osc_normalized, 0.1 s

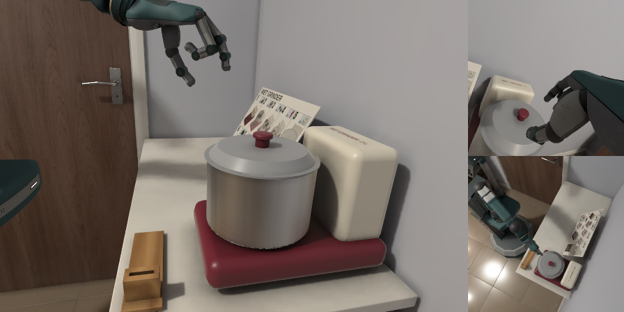R 582 -128 1124, 46 4 -88, 79 -46 40, 37, tips 16 11 124, 15 82 125, 6 44 74. Base. Camera 556 -629 1149, 15 93 -33, 99 -14 4

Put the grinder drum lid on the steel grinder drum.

done
